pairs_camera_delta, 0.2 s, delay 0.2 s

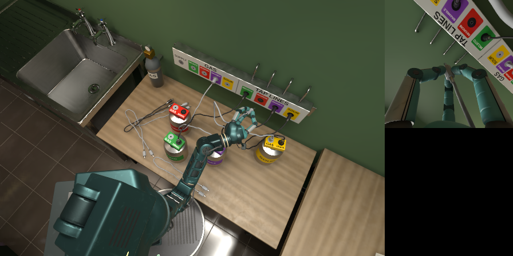R 239 -68 967, 57 -75 34, -81 -42 41, 12, tips 0 -16 150, 13 7 150, -11 7 150. Base. Camera 1293, -2 -41 -91

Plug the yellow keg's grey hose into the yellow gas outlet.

position x=-45 y=-83 z=+56 rotation rx=-5.3 ry=+4.4 rz=-12.6 grip=+34 thumb thumb_x=+0 thumb_y=+37 thumb_z=-30 index index_x=-45 index_y=-26 index_z=-51 middle middle_x=+43 middle_y=-25 middle_z=-50 | base forward=+0 left=+0 turn_left=+0.0
